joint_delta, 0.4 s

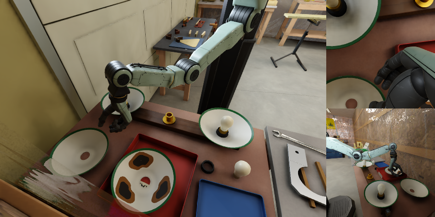R joints 34 60 53 -4 -102 -165, 706 -478 967, 49 -59 -65, -42 49 -76, 35, tips 19 29 148, 31 83 150, 9 83 150, -13 49 79. Torso joints 559. Base. Camera 1023 -114 1460, -69 -23 -69, -32 95 -1

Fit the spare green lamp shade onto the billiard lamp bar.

R500505501500493500501t500500500r500500500 T452
